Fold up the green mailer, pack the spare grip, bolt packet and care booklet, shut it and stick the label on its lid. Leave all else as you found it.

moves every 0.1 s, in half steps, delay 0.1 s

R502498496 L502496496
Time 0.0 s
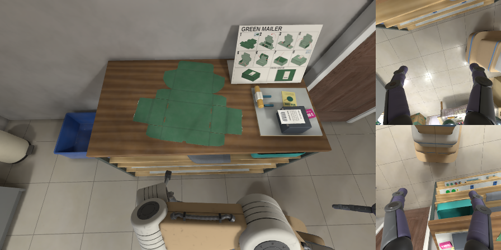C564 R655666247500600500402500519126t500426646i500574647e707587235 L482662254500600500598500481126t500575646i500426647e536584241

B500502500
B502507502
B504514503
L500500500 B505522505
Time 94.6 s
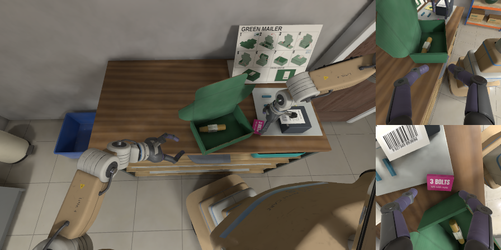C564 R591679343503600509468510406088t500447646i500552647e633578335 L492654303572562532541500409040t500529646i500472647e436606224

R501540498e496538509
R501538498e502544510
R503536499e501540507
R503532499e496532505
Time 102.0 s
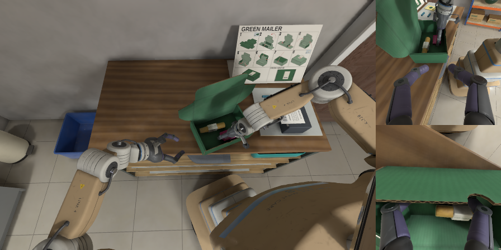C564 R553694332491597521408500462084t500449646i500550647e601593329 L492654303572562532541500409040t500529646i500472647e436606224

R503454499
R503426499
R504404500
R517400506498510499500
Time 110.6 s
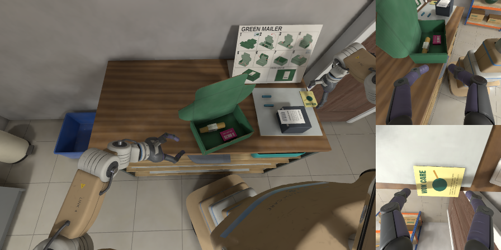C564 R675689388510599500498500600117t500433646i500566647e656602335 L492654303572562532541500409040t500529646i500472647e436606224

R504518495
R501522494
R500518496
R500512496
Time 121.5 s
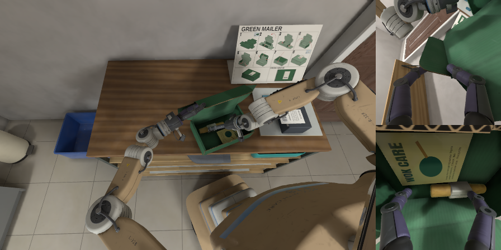C564 R545690343471590533409485462117t500436647i500569645e606593332 L512637338584486553475577558038t500526646i500472647e449627243

Ri500475505 L508566488482490485500t500504501i500503499e515540487
Ri500474504 L504568495471484476500t500503500i500507499
Ri500474504 L502558505464482473500t500495499i500508499
Ri500473504 L499548513461482474500t500488497i500517497
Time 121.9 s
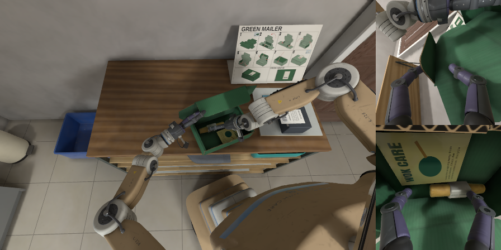C564 R545690343471590533409485462116t500436647i500568646e606593332 L513650337577484561481587546049t500530647i500465647e451634240

L499530513471488482500t500481494i500527492
Ri500472504 L499518506483494490500t500483494i500531490
Ri500471504 L501508503491498496500t500510502i500502500
Ri500470504 L501498498i500492503
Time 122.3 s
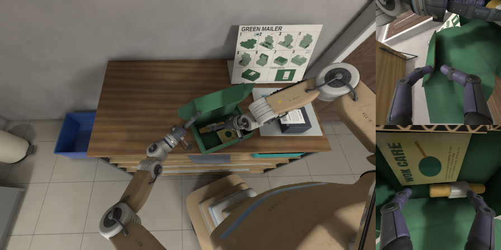C564 R544690343471590533409485462116t500436647i500568646e607593332 L512655339571487569488595530011t500511641i500484643e453639238

L499478482497502501500i500486504
Ri500469504 L495460467496504500500i500492502
L475460458481506494500i500496501
Ri500468503 L451474454465504486500
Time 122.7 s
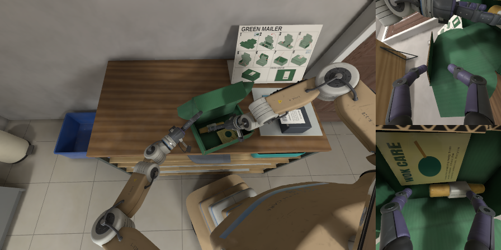C564 R544690343471590533409484462115t500436647i500567646e607593332 L511650335572489569489596527043t500528646i500468647e450636234

Ri500468503 L434488452447502481500i500502500
Ri500467503 L428494456439502475500i500503499e461446450
L441500466435500473500i500504499
L460506482435498475500
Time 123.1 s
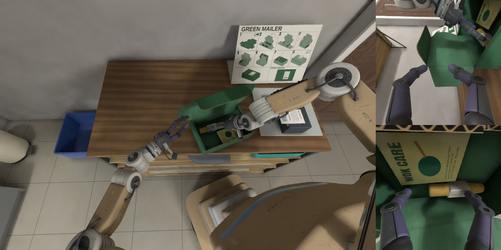C564 R544690343471590533409484462111t500436647i500563646e607593332 L497649325572504569505599490042t500528646i500470647e441627223

L476508494432494476500
Ri500472503 L485510500432494476500
L489508500436494477500
L489510500436494477500
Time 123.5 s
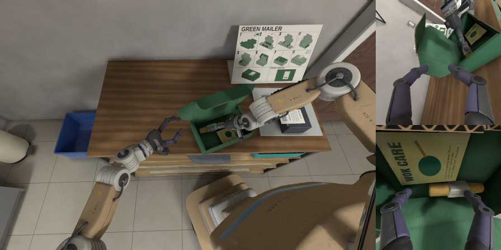C564 R544690343470590533409484462110t500436647i500562647e607593332 L491652324572523565523581446040t500529646i500472647e438620221

Ri500473503 L488510501434492477500
L488510501434492477500
L488510501434494477500e508470550
Ri500474503 L489512504436494477500e513472563
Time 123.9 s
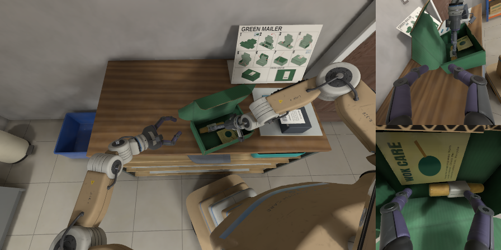C564 R544690343470590533409484462110t500436647i500562647e607593332 L488655324574539554538542418040t500529646i500472647e439616227

L491516520440494482500
Ri500474504 L496520538449494486500
Ri500475504 L511520553468498494500
L526518554486502502500
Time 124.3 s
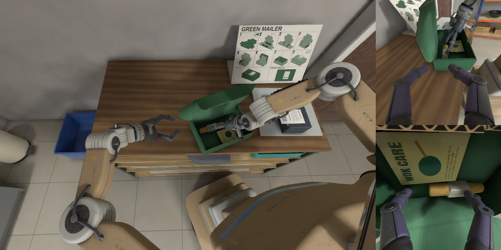C564 R545690343470590533409484462110t500436647i500563647e607593332 L487659329579547540544502410040t500529646i500472647e444611243

L543512526498506505500
Ri500475503 L551506488500510504500
L548504456501512503500
L545504439502512501500
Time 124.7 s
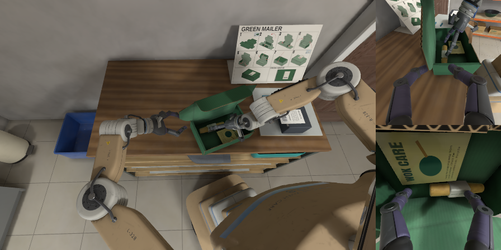C564 R545690343470590533409484462111t500436647i500563647e607593332 L495662332580550534539500408041t500529646i500471647e450611253

L552504443
Ri500476503 L566504455i500503500
L575500479i500505500e499518488
Ri500477503 L576496502
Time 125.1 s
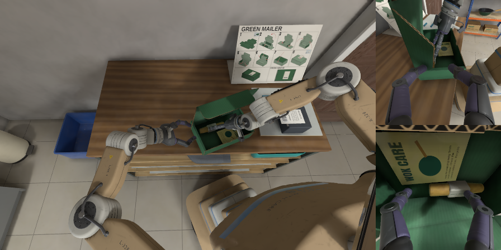C564 R545690343470590533409484462110t500436647i500563647e607593332 L506664321581550531536501407045t500529646i500467647e446616244

L567494517i500507499
L554494522i500506499
Ri500478503 L530494516
hold
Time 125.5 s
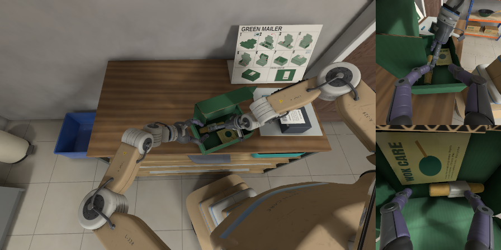C564 R545690343470590533409484462111t500436647i500563647e607593332 L518663325581550531535500406037t500529646i500475646e448618248

Li500499500
Ri500478502
Li500498500
Ri500479502 Li500497501
L504498502i500496501
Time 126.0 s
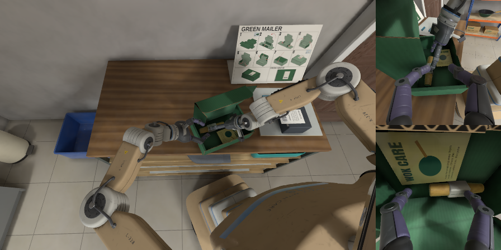C564 R545690343470590533409484462111t500436647i500563647e607593332 L519663325581550531535500406036t500529646i500476646e449618249

hold
Ri500479503 Li500495501
hold
Li500495501
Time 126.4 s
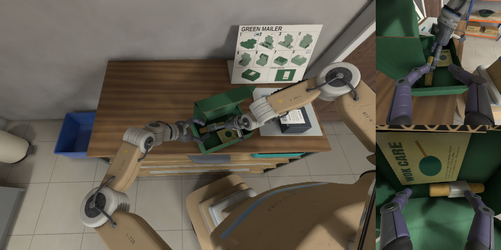C564 R545690343471590533409484462111t500436647i500563646e607593332 L519663325581550531535500406038t500529646i500474646e449618249

Ri500480503
R512502499t500512500i500482501 L503498497502502501500t500503500i500492501
R512480497i500486500 L507500490506504505500i500492501
R517450488 L509500484511504509500i500492500
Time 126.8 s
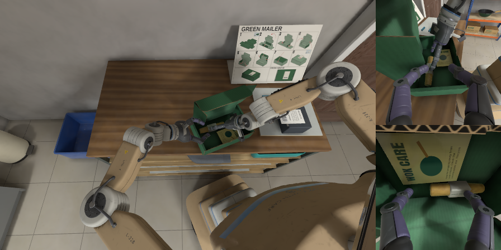C564 R545689343472590533409485462101t500442647i500559647e607593332 L519663325581550531534501406043t500530646i500471647e449618249

R522416475t500505500i500489500e502432490 L512500479513504510500
R538404473496504500500i500488500 L511498476514504508500i500497500
R555408481485512509500t500504499i500488500 L510498478514506508500i500499500
R570430496469522519500t500507499i500488500 L511500481513506510500i500501500
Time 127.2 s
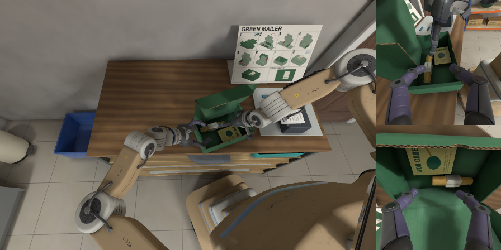C564 R551673339473591532408486464077t500449647i500543647e610581331 L520663321578552533531512406050t500531646i500465647e447618246

R577454513457528527500t500509500i500495500 L513502482513504510500i500502500
R580472523450532532500t500509500i500495500 L510502483514504508500i500503500
R581476524447534535500t500509500i500496500 L508500482514504508500i500503500
R580478523449534536500t500503500i500498500e658542475 L507500479513506510500
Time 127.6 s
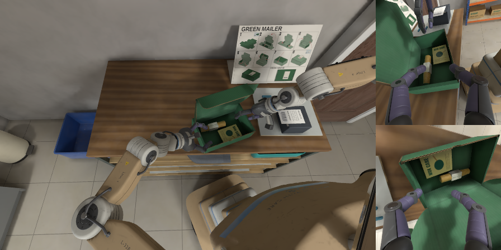C564 R566665342460591511409460492058t500459646i500534647e641580336 L522664318576554536527524407048t500531646i500467647e445619242

R581478524449534536500t500503500i500492499 L508502477513506510500i500502500
R579478525449534534500t500504500i500498500 L508500482514504508500
R574478525449534534500t500505500 L507500485514504508500
R562482524452532529500t500505500 L508504493514506513500
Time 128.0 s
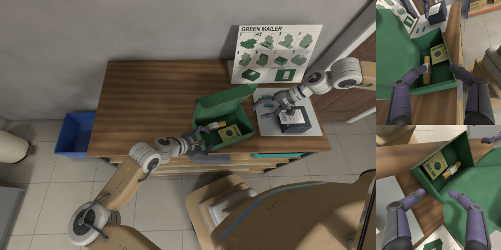C564 R582660347438578492424443532048t500465646i500530646e671589328 L523665314573556539522534409046t500531646i500469647e444619239

R544488524456526520500i500496499 L514506504518508519500
R524494524462522511500i500501500 L520508524525512527500
R511498525463522505500i500501500 L526512545532516536500e530486560
R504498524463520503500 L531514558537516545500
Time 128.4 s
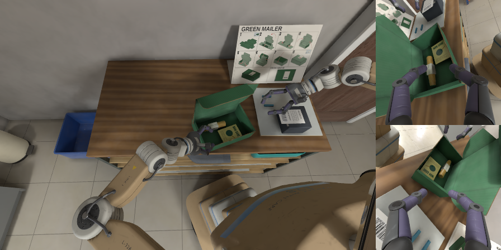C564 R590658352426566483440449562044t500468646i500529646e681595323 L527667317567561542509550414046t500531646i500469647e445619242

R502498525463520503500 L534514561539516549500
R502498525463520503500 L534514560539518549500
R502496525463520503500 L534516561541518549500
R502498525463520503500 L528524563534514542500
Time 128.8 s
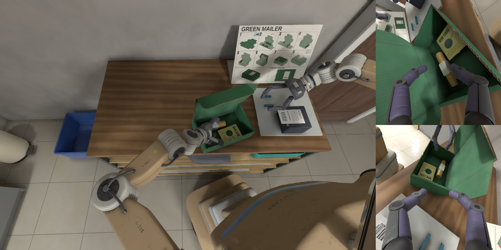C564 R591658358422558477452468581045t500468646i500530646e677597325 L533670331551568553477570432046t500531646i500469647e454617256

R502498525463520503500 L521540560522508525500
R499500526464518501500 L512550545510504511500
R493502530464518501500 L504550524505500504500e527522512
R482506536474516499500 L499540506e515518505
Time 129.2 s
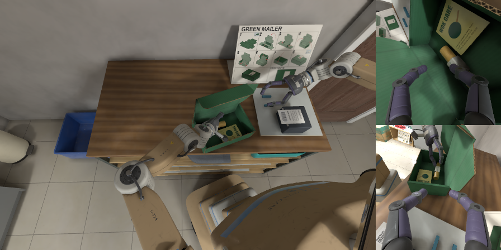C564 R591658364418551473464491593045t500468646i500530646e673600328 L537679343543568559461573444046t500531646i500469647e465620265

R467514540488510497500 L499530497
R452514529495502496500 L498524495500500500500
R443512505500496496500 L499516497t500507502
R456508476502492496500 Lt500511504
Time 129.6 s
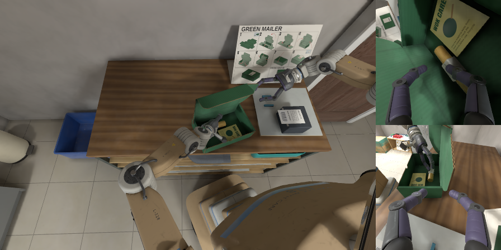C564 R583661371418549472468501595045t500468646i500530646e661603334 L537684343542568560461573444037t500522643i500469647e466622265

R484504449503488499500 Lt500515504
R505502432502488501500e539496487 Lt500517505
R511504424500492500500 Lt500519504
R498506422500494500500 Lt500520504
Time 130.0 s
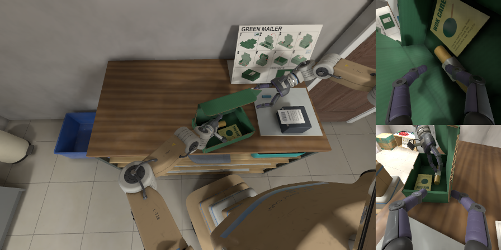C564 R581662360420551467462500592049t500468646i500534647e662604333 L537684343542568560461573444037t500522644i500469647e467622265

R477504426i500495500 Lt500522504
R455498436i500493499 Lt500523504
R437494450i500491499 Lt500524504
R453492468502498501500i500492499 L498504495t500525503
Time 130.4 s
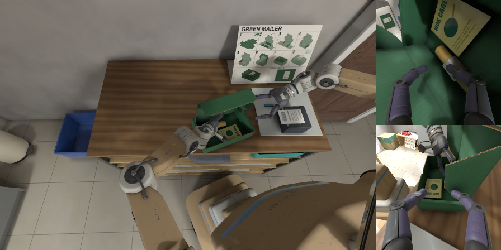C564 R575663347421551466460500592048t500468646i500533647e669605330 L537683343542568560461573444039t500525645i500469647e467622265

R497492483505498502500 L497486492t500526503
R538492493510498507500 L490468478t500526502
R557490495513496506500 L478450457t500522501
R554482502515496505500i500501501 L465442438t500513500
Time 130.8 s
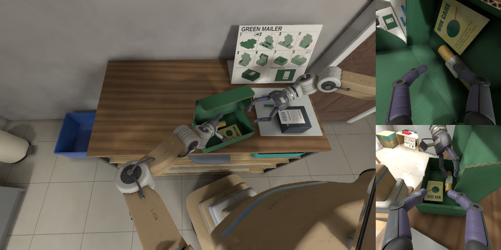C564 R576663344420550468459494591042t500468646i500527646e672606329 L536679341542568560461573444059t500545648i500469647e465620265

R542470515521494507500i500502501 L454442422t500491499
R532460526525492509500i500503501 L446446412t500482499e433462439
R528454530526492510500i500503500 L443446408t500483499
R523452532527492508500 L438448419493496490500t500490499
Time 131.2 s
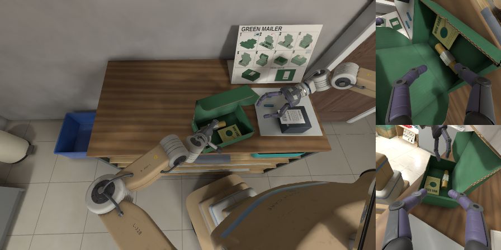C564 R585656348418550472456478587044t500468646i500529647e679603324 L527667325542568560461573444053t500538647i500469647e452614255

R522452534529490509500 L427448434487492476500
R509452533528486506500 L415450455478486461500
R491460529529480504500 L409454474472482450500
R473468525528476502500 L408458489470482445500
